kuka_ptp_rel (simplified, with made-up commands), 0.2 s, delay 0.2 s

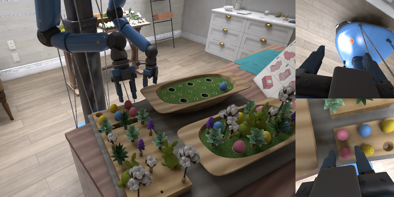R joints -17 -22 121 -17 -81 44, 372 -196 880, 38 -19 -91, -46 -89 0, 47. L joints 2 -29 92 0 -62 -2, 197 220 682, 0 0 -100, 0 -100 0, 94. Torso joints 755. Base. Camera 826 -700 1339, -47 68 -57, 81 59 2

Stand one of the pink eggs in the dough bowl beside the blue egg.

R: PTP_REL {A1 -0.03, A2 0.18, A3 -1.87, A4 -0.19, A5 1.53, A6 0.59}
R: GRIP(41.0)
L: PTP_REL {A1 0.04, A2 0.01, A3 -0.02, A4 0.01, A5 0.00, A6 -0.05}
